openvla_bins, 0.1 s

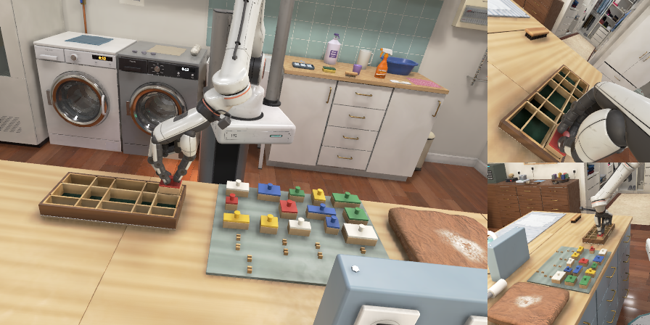R -193 35 915, -14 87 47, -99 -9 -12, 4, tips 22 53 176, 34 78 178, 9 79 178, -14 60 80, -31 59 72. Base. Camera 579, 12 -87 -48

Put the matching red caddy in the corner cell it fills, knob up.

128 129 129 128 128 128 0 128 128 128 128 128 128 128 128 128 128 128 128 128 128 128 128 128 128
